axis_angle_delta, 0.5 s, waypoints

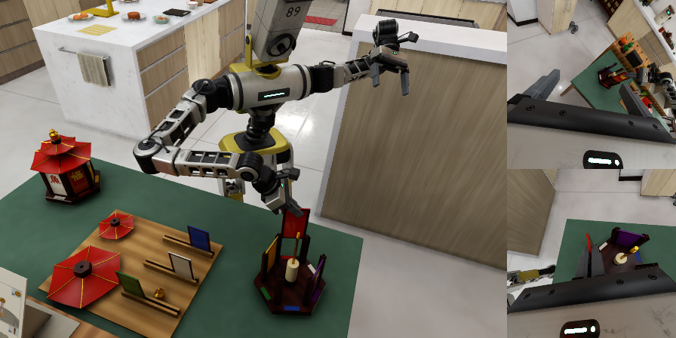R 492 -87 263, 27 62 -74, 92 -40 0, 3. L 304 311 496, 74 -32 -59, -15 -94 32, 110. Base. Camera 1049 -472 953, -71 31 -63, 37 93 3

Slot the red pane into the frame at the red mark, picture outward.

right position: 0.0 0.0 -6.7; rotation: -0.12 0.98 -0.14 0.1; gripper: 0.0
left position: 0.0 0.0 0.0
base: 0.0 0.0 0.0
